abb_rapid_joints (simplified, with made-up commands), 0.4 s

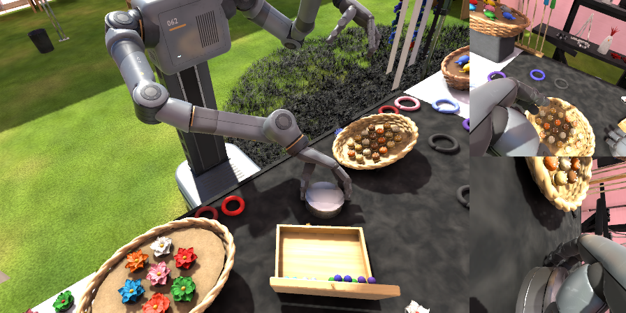R joints 65 24 -81 68 20 -41 23, 736 15 21, 52 -35 -78, 58 82 1, 86, tips 18 -6 123, 28 97 125, 6 97 125, -17 99 121. L joints 7 44 18 135 54 -88 81, 528 301 276, 32 -69 -65, -81 -55 19, 96, tips 17 13 122, 29 -106 124, 6 -107 125, -18 -107 121. Torso joints 563. Camera 1076 -382 662, -66 31 -68, 53 84 -14
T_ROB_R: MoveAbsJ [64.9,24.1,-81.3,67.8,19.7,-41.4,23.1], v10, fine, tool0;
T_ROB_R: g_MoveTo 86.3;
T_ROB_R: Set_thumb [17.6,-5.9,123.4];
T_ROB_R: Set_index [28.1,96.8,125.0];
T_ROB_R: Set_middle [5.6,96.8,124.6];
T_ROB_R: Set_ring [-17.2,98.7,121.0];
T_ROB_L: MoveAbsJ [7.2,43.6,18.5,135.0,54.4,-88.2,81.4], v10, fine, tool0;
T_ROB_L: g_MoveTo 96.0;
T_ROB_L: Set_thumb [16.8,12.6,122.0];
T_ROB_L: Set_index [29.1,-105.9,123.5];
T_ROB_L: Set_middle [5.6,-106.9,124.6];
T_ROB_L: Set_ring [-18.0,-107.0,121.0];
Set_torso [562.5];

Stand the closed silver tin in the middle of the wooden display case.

T_ROB_R: g_MoveTo 68.7;
T_ROB_R: Set_thumb [16.8,5.1,125.5];
T_ROB_R: Set_index [28.1,92.5,126.0];
T_ROB_R: Set_middle [5.6,94.5,124.7];
T_ROB_R: Set_ring [-17.3,97.8,121.3];
